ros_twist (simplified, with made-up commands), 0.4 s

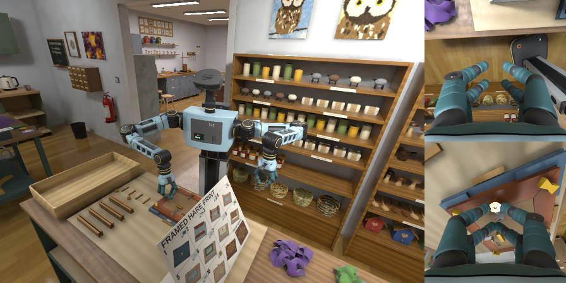R 411 -104 63, 12 16 -98, -81 59 0, 13, tips 18 -14 130, 19 15 130, -19 5 127, -19 -5 127. L 320 372 212, 0 0 -100, -32 -95 0, 21, tips 18 19 131, 19 -19 131, -19 -19 131, -19 19 131. Base. Camera 1159 336 787, -87 -25 -42, -29 96 4

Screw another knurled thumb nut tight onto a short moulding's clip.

right_twist: {linear: {x: 0.009, y: -0.016, z: 0.000}, angular: {x: 0.00, y: -0.02, z: -1.08}}
right_gripper: {position: 0.000}
right_thumb: {thumb_x: 0.000, thumb_y: 0.000, thumb_z: 0.000}
right_index: {index_x: 0.000, index_y: 0.000, index_z: 0.000}
right_middle: {middle_x: 0.000, middle_y: 0.000, middle_z: 0.000}
right_ring: {ring_x: 0.000, ring_y: 0.000, ring_z: 0.000}
left_twist: {linear: {x: 0.000, y: 0.000, z: 0.000}, angular: {x: 0.00, y: 0.00, z: 0.00}}
left_gripper: {position: 0.021}
left_thumb: {thumb_x: 0.000, thumb_y: 0.000, thumb_z: 0.000}
left_index: {index_x: 0.000, index_y: 0.000, index_z: 0.000}
left_middle: {middle_x: 0.000, middle_y: 0.000, middle_z: 0.000}
left_ring: {ring_x: 0.000, ring_y: 0.000, ring_z: 0.000}
cmd_vel: {linear: {x: 0.000, y: 0.000}, angular: {z: 0.000}}
